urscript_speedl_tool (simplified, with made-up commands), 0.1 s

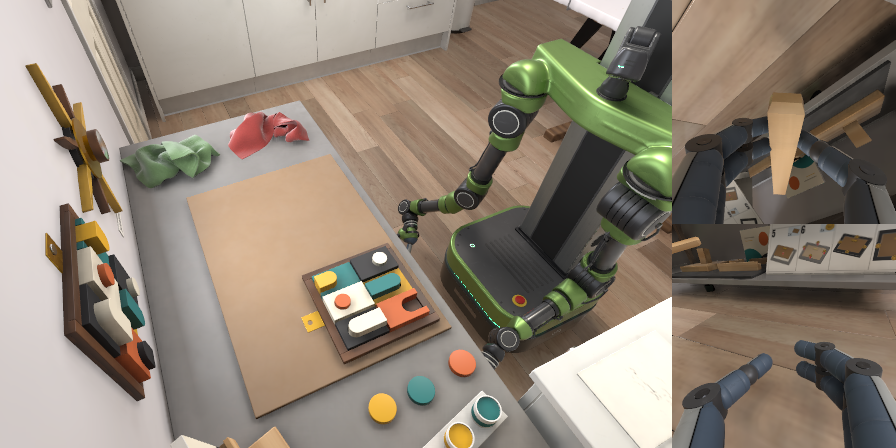R 225 1451 1075, -62 31 -72, -76 0 65, 22, tips 0 -20 145, 12 19 146, -12 19 146. L 344 1365 486, -65 74 -17, -24 -41 -88, 20, tips 0 19 144, 12 -19 146, -12 -18 146. Base. Camera 1542, -1 76 65, 100 1 0

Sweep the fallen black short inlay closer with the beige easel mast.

right: speedl(in_tool([0.000, 0.000, 0.000, 0.00, 0.00, 0.00]), a=5)
right: rq_move(211)
right: set_thumb([0.000, 0.000, 0.000])
right: set_index([0.000, 0.000, 0.000])
right: set_middle([0.000, 0.000, 0.000])
left: speedl(in_tool([0.149, -0.100, -0.075, 0.20, 0.67, -0.45]), a=5)
left: rq_move(244)
left: set_thumb([0.000, 0.000, 0.000])
left: set_index([0.000, 0.000, 0.000])
left: set_middle([0.000, 0.000, 0.000])
set_base([0.000, 0.000, 0.00])
